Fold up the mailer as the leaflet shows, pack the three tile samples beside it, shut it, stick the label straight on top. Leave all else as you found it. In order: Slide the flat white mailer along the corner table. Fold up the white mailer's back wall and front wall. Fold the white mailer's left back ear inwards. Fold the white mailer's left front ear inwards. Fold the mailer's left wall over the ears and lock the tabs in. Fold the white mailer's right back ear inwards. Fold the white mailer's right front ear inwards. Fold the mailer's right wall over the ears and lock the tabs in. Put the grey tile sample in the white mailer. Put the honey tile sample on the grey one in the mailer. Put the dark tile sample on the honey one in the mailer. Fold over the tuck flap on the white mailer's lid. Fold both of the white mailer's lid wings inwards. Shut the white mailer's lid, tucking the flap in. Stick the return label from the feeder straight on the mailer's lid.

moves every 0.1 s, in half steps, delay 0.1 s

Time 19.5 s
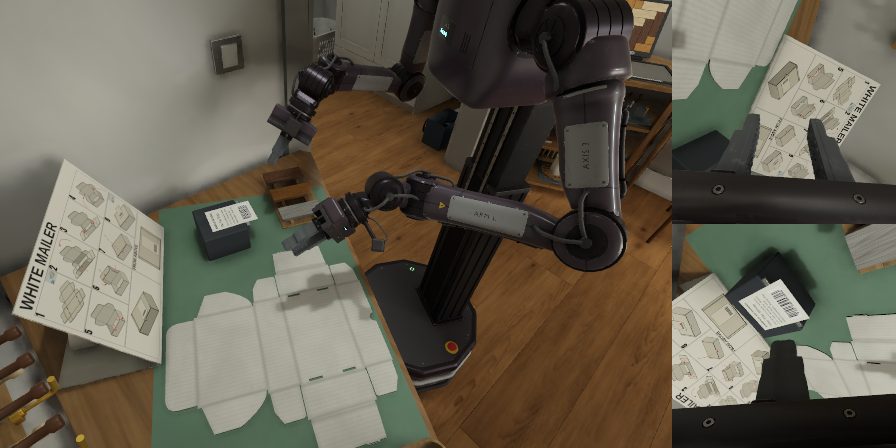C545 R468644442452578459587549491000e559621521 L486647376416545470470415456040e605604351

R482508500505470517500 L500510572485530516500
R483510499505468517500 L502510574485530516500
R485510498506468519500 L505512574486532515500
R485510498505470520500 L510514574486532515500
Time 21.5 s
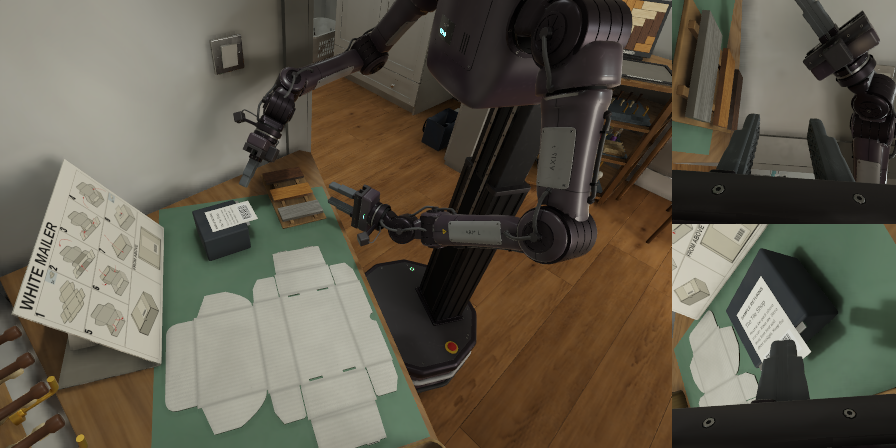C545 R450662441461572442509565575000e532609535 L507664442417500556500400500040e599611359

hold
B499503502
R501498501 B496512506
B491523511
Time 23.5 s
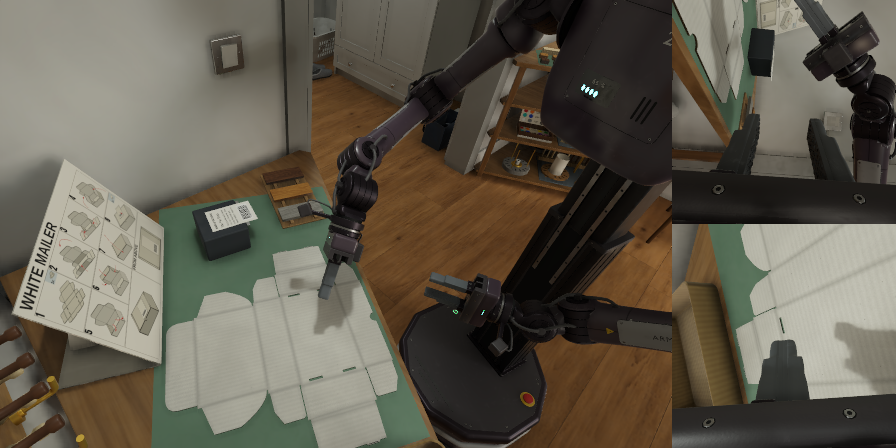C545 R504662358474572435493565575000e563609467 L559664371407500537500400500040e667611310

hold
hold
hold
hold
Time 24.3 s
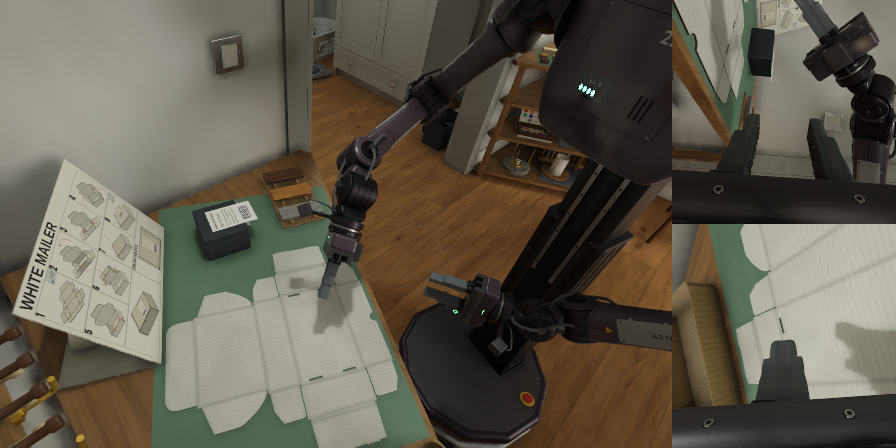C545 R504662358474572435493565575000e563609467 L559664371407500537500400500040e667611310

E453496
E419494
E393492
E382491
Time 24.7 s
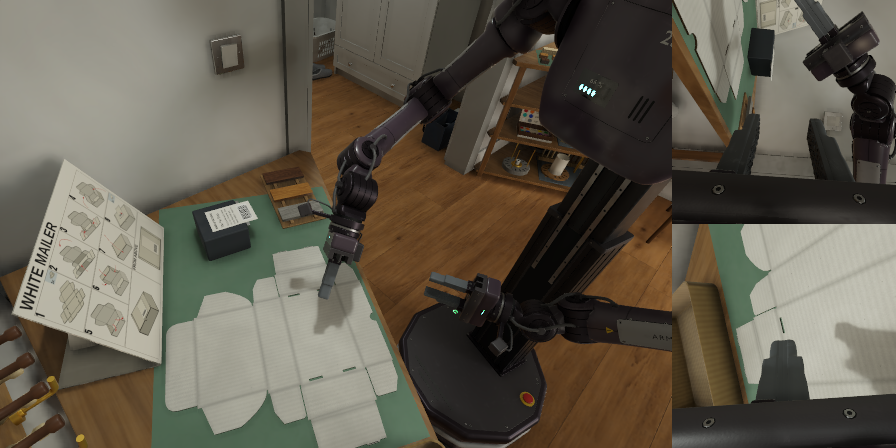C545 R504662357474572435493565575000e563609467 L559664371407500537500400500040e667611310

E389492
E413494
E448496
hold
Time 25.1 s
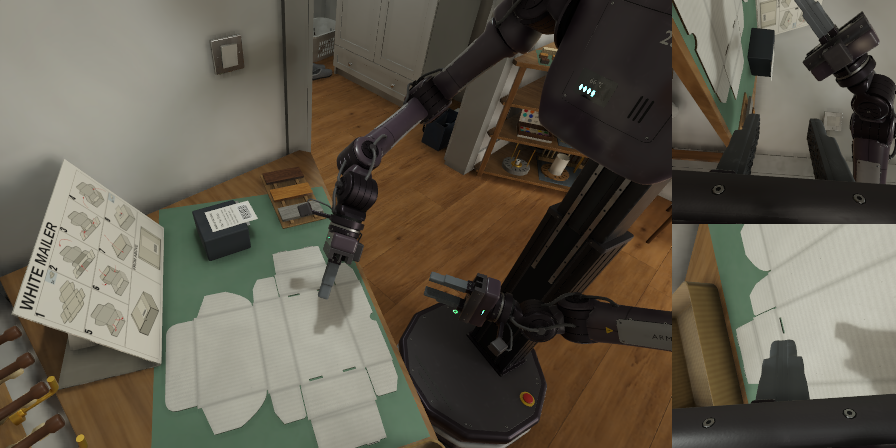C545 R504662358474572435493565575000e563609467 L559664371407500537500400500040e667611310

hold
hold
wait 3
R502500501 L502500501
R502508501e499510497 L502508501e498510499
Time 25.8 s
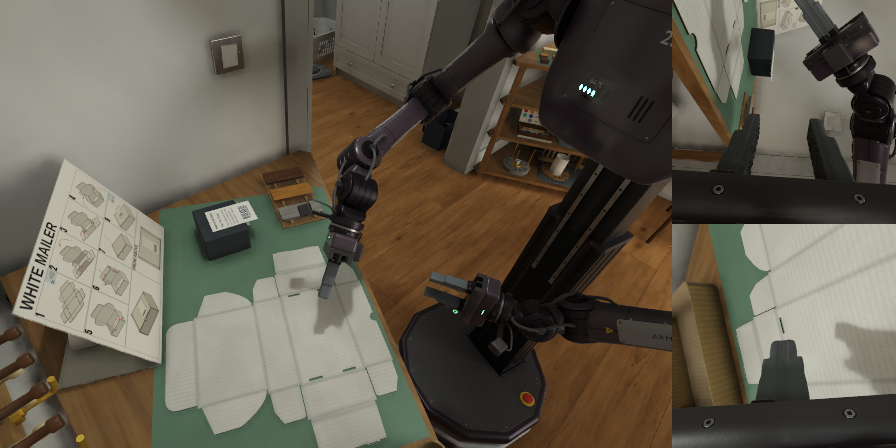C545 R504662358474572435493565575000e563609467 L559664371407500537500400500040e667611310

R502524501e499526497 L502524501e498526499
R502538501e499538497 L502540501e499540502
R502548501e499542496 L502548501e498546506
R502548501e499542496 L502550501e496544505
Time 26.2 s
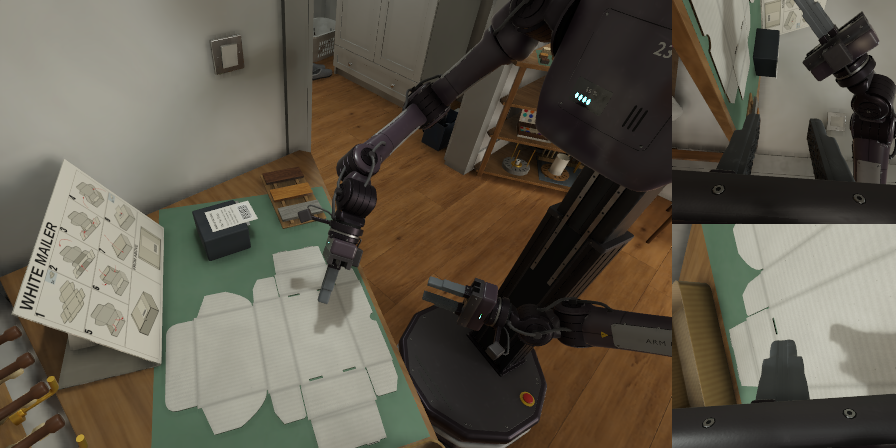C545 R504668358474572435493565575000e563614467 L559670371407500537500400500040e667616310

R502542501e499540497 L502542501e497542501
R502538501e499540497 L502536501e498540499
R502538501e499540497 L502538501e498540499
R502538501e499540497 L502540501e498540499
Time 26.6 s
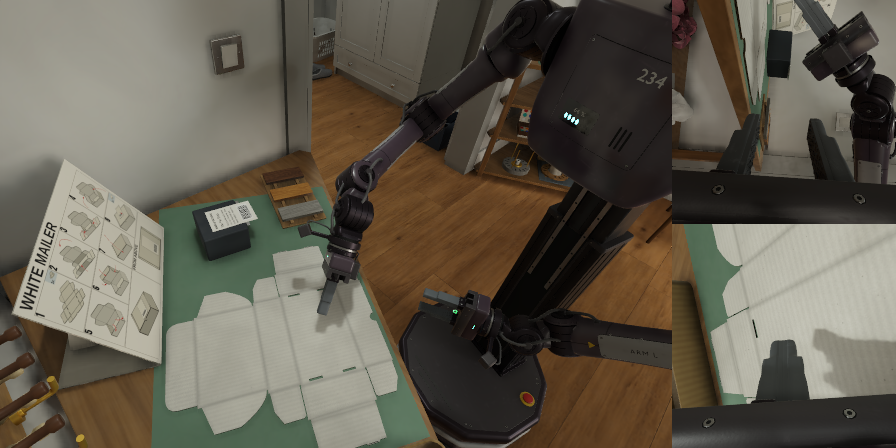C545 R504678358474572435493565575000e564623467 L559680371407500537500400500040e667625311

R502534501e499540497 L502534501e501538498
R502522501e496536499 L500522500e503534492
hold
hold
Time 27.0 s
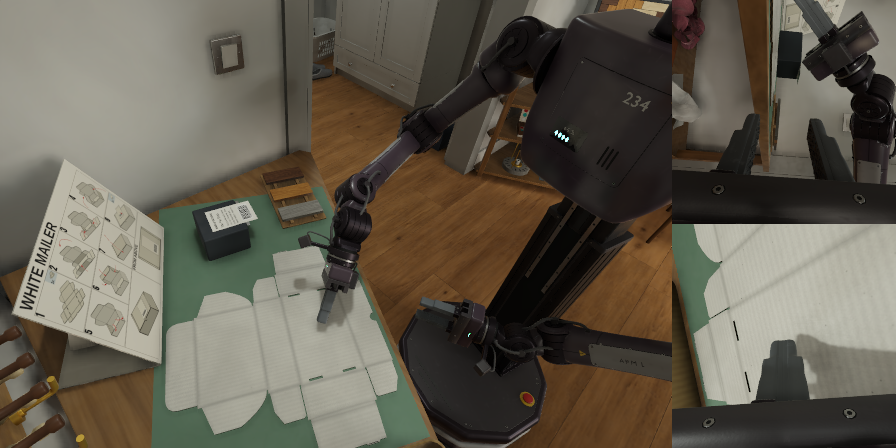C545 R504685358474572435493565575000e564632467 L559687371407500537500400500040e667634310

hold
hold
hold
R499516496 L503510499
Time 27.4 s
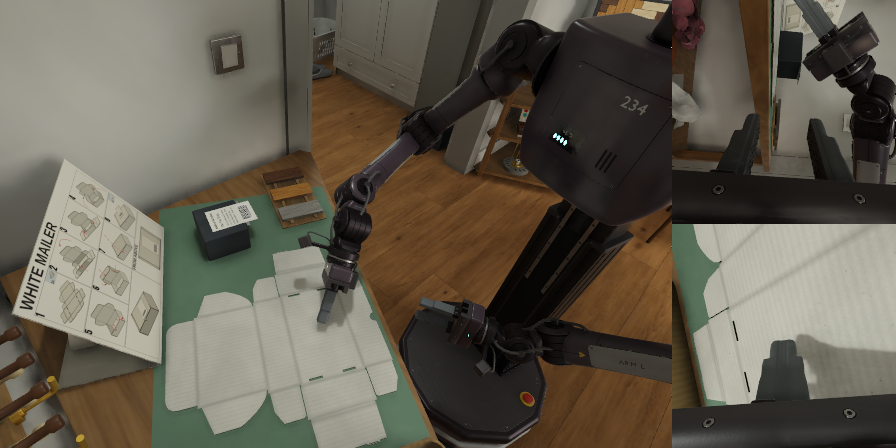C545 R504685358474572435493565575000e563632467 L559687371407500537500400500040e667634310

R499532491 L502520494
R500530494 L500524494
R501518496 L500522494500502500500
R504514501 L501514498
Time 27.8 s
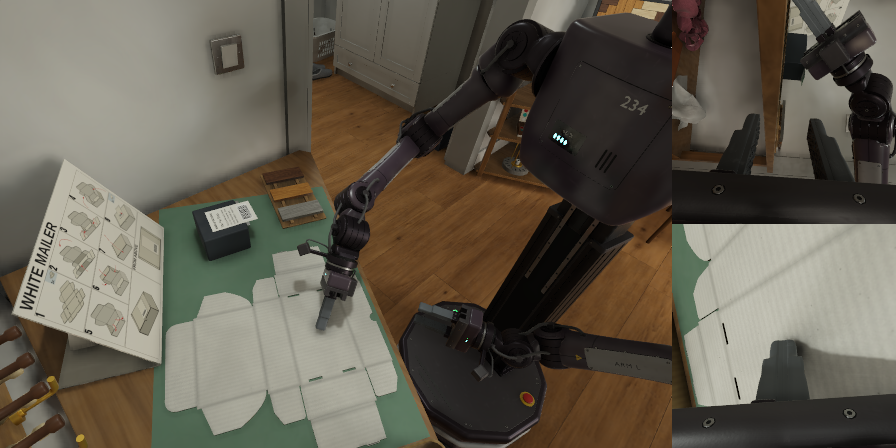C545 R504690356474572435493566575000e563633465 L559691370407500537500400500040e666635312

hold
hold
hold
R517508506
R530506512
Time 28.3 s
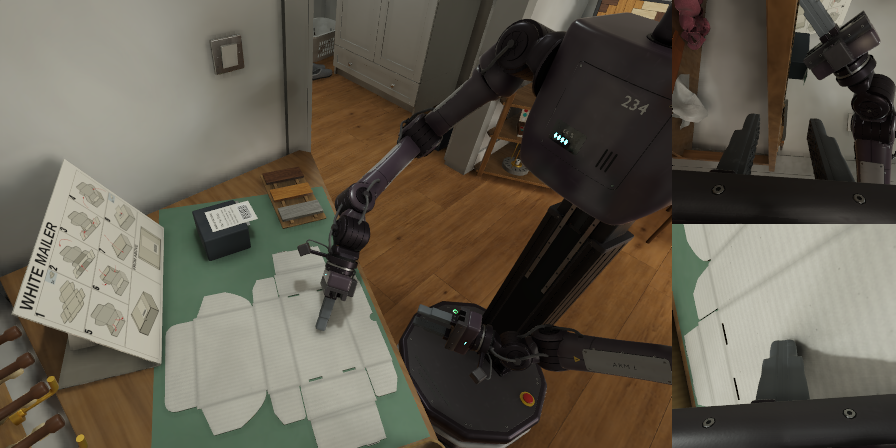C545 R504690356474571435493566575000e564633465 L559693369407500537500400500040e666636312

R548506521
R559508524
R563508526
R563510526
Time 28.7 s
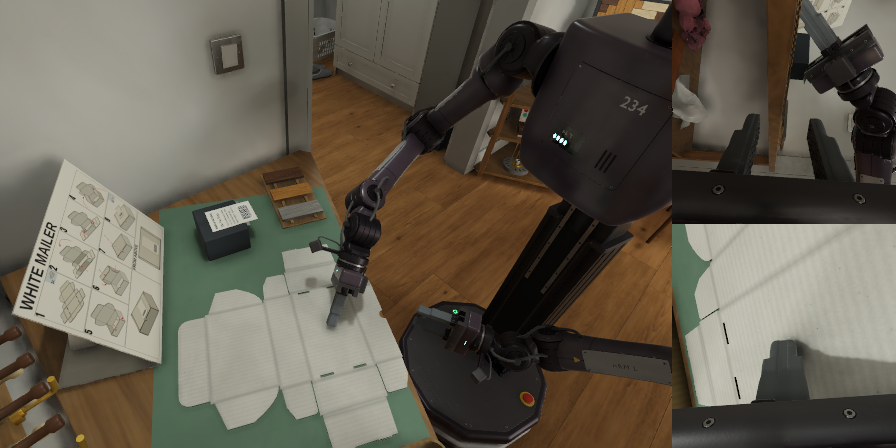C545 R511690359473571435493566575000e568633471 L559693369407500537500400500040e666636312

R561510525
R561508525
R563508526e531498532
R562508528
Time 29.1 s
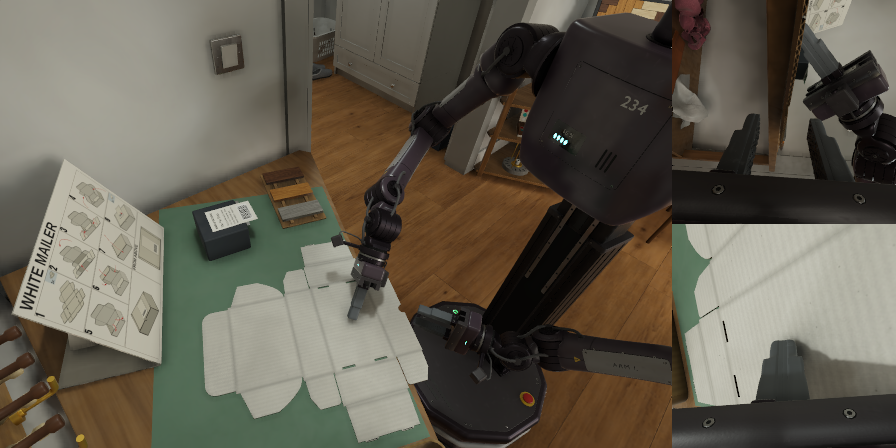C545 R523690364473571435493566575000e573632479 L559693369407500537500400500040e666636312

R563510526
R557510524
R539508515
hold
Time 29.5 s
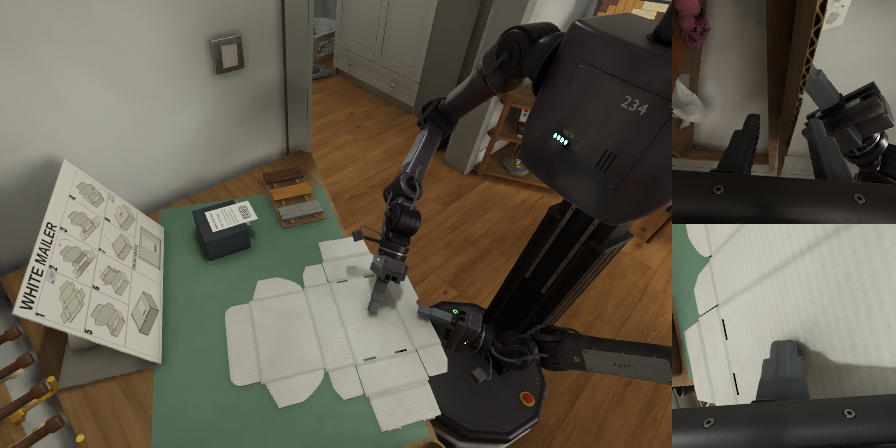C545 R534690369473571435493566574000e579631487 L559693369407500537500400500040e666636312

R509508503
hold
R506502506501498498500 L503498499499500502460
R499472523494488498500 L502498494499502502500
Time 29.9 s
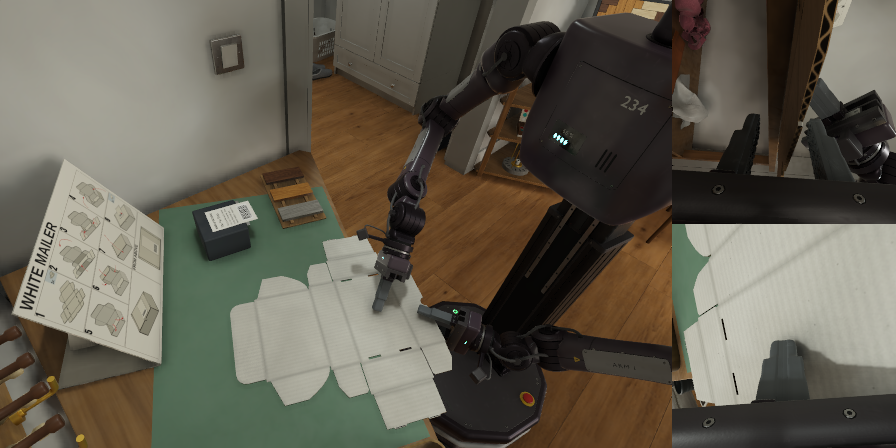C545 R536690369474571434493566575000e580630487 L559693369407500537500400500040e666636312

R490440543487476500509 L499500491500504500500
R480430552483472501500
R473444554480472502521
R467456554480472504500 L502498501
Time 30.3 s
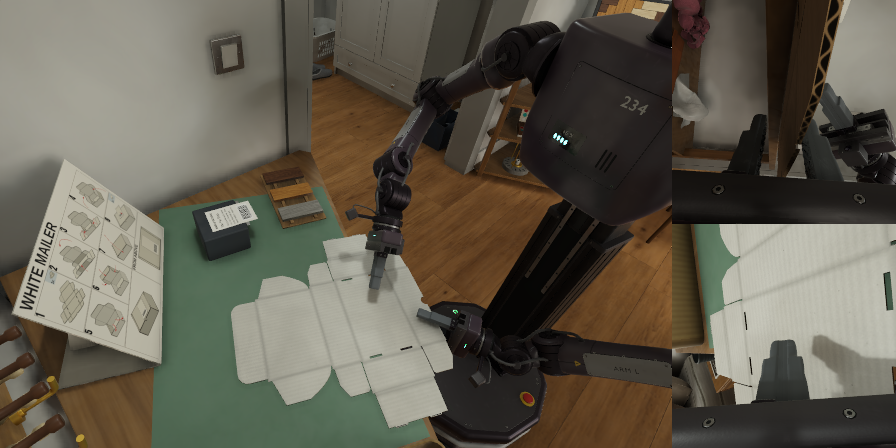C545 R532679378485564424481573565005e576621497 L559693368408500539500400500022e665635311

R462464555480472504522
R463468553480472504500
R461468552477472505512 L503502499501500498500
R461468552477472505500 L505504504505498487500
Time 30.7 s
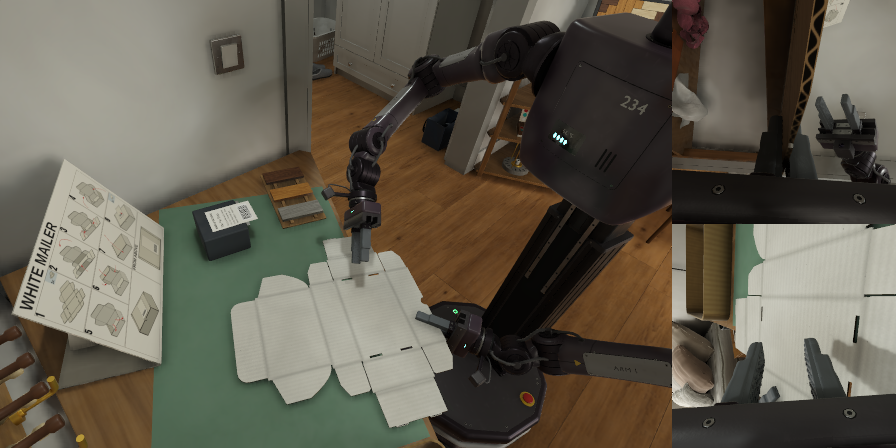C545 R524671391501551414467581548041e571610504 L559692368408500539500400500003e665635311

R463470553478474503508 L508506509507496473500
R465476547479474506500 L509508510509498467500
R465486541477474507500 L509512505510500465500
R466498531477474507500 L509516503510500463500
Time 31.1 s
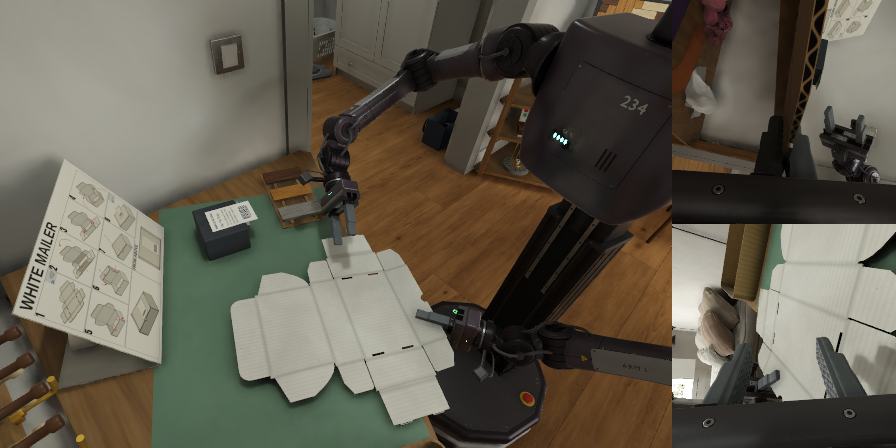C545 R515666402517536408456586526054e565605503 L559693369408513537484402494003e667633308

R470510521477476507496 L508516503510502463500
R477516511479482506500 L505514498507502467500
R484518503482486504500 L501512496507500473500
R485520501485486506500e437494413 L501512496506500477500
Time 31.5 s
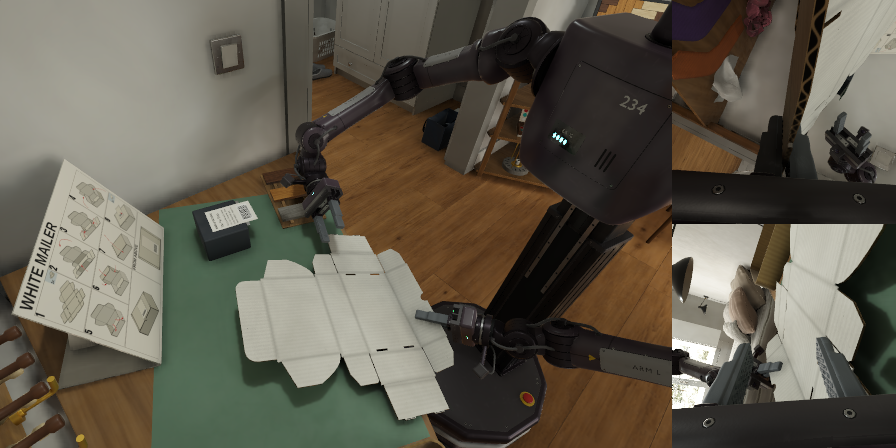C545 R509669406530521407450587503054e552606491 L559695370413530539462408488003e668630304

R481522500485488506492 L501512496506500477500
R478522501485490507500 L501512496505500474500
R480524504485488507500 L501512496505500474500
R499516483491486508500 L499514497507500473500
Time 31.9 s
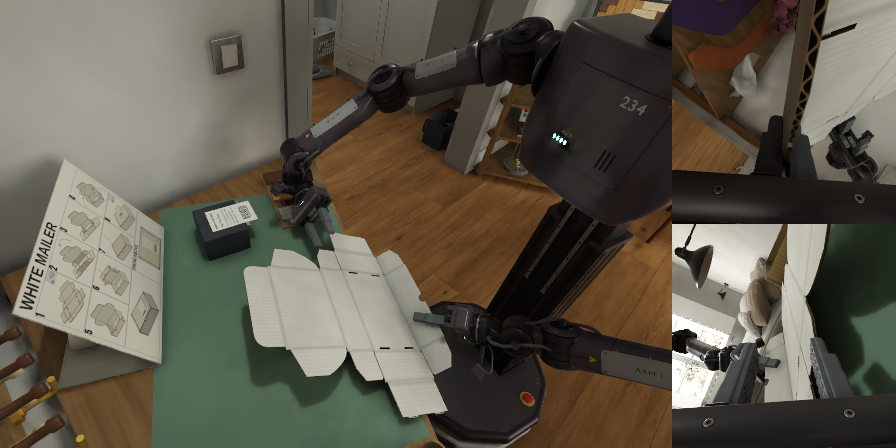C545 R504674407538511408446584488044e540605472 L559696370419542541448416484003e667628301

R522508448501486504496 L495516496509500467500
R533506429506490502500 L497510497507500473500
R535506427504494501494e500508477
R538508433
